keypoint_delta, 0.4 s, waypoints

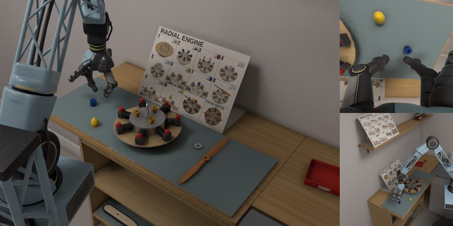R -259 845 1314, -4 100 2, -82 -4 57, 36, tips 0 -30 176, 30 125 157, 0 28 178, -30 125 157. Base. Camera 1844, 1 59 81, 100 -1 0

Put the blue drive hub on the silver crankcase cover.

R461517523503500499495499503t500500500i500499500m500501500r500500500 B500500500
